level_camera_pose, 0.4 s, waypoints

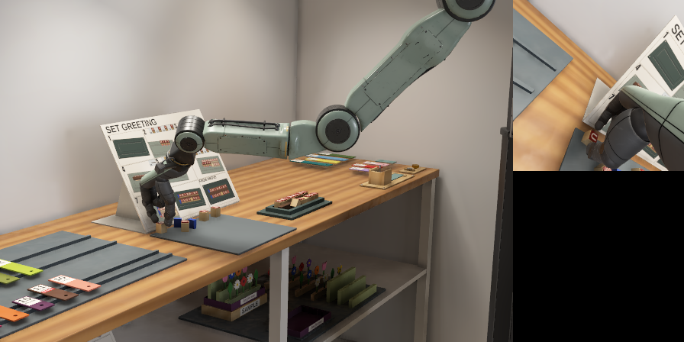R -234 526 1947, 9 99 11, -74 -1 67, 14, tips 19 33 148, 21 79 150, 8 53 90, -13 49 80. Base. Camera 1419, 0 20 98, 100 -1 0
R442631737509599511426499567014t500500500i500500500m500500500r500500500 B500500500

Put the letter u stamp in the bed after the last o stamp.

R442633737509599511426499567008t500504500i500495500m500499499
